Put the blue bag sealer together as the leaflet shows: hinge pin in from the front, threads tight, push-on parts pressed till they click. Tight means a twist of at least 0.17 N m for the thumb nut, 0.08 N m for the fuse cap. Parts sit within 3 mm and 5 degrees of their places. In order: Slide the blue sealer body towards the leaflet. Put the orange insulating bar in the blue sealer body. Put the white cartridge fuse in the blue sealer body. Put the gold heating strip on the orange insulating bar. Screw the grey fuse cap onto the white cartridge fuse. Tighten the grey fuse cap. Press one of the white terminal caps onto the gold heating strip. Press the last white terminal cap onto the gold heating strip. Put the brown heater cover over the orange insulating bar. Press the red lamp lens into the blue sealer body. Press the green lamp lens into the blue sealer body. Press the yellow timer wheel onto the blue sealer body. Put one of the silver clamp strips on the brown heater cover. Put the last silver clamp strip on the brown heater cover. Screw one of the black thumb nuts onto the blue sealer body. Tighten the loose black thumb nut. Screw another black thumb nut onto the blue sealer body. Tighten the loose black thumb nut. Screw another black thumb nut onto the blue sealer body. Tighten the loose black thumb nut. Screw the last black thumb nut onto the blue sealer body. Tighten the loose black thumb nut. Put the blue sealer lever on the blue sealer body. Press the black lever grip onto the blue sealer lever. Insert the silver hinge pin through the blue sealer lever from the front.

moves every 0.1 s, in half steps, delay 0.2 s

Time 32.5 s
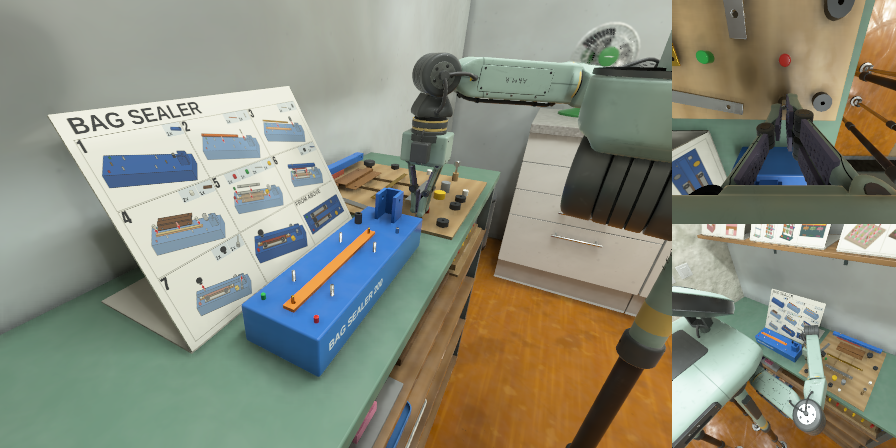C526 R542571409499600500585501448004e633518406

R500442500
R500420500
R497404497e486456498
R487406488e474454503
R461422468499496498500
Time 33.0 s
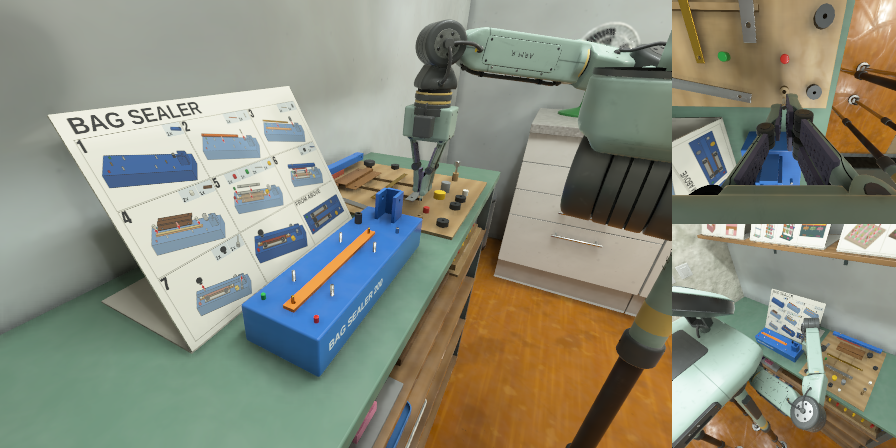C526 R542554409499600500585501448004e632510404

R434444446500494500500
R414470430500492500500
R407490422499492502500
R404498419499492502500e394464531
R408504420499492502500e381496540
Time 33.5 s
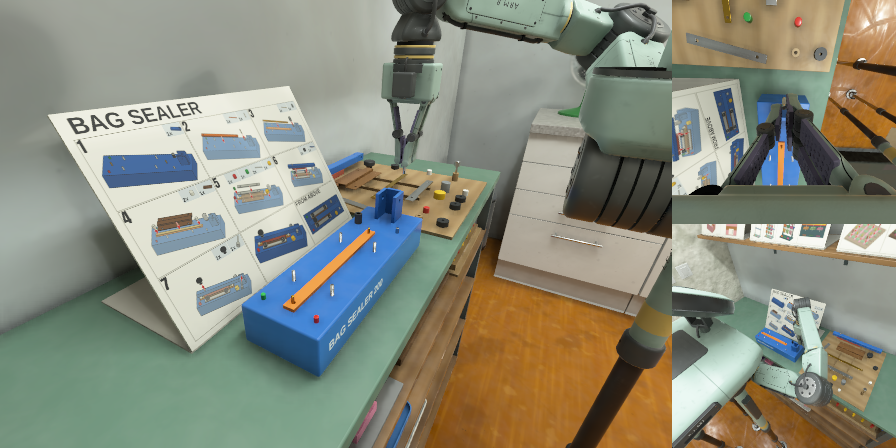C526 R525542394500600501588500452004e613495410

R423524435499494502500e397512536
R446544456499496502500e429516524
R474544480
R491536493
R500522500
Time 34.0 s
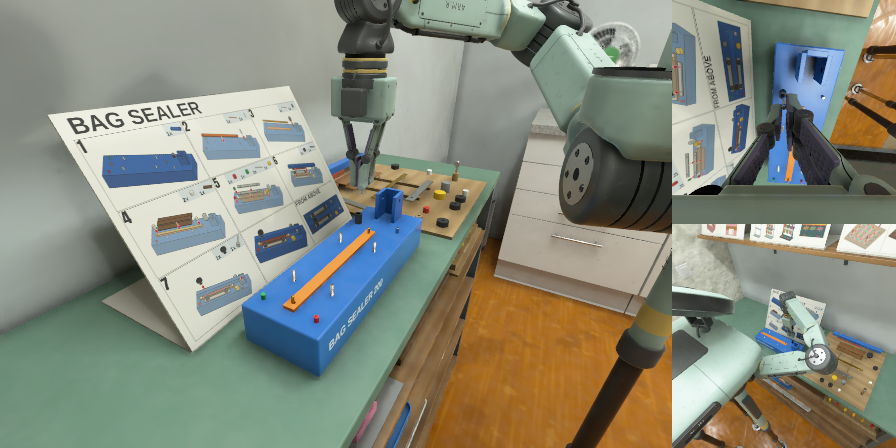C526 R509548380500600501590501456004e591495417

hold
hold
hold
hold
R500508500499500502500
R499516502
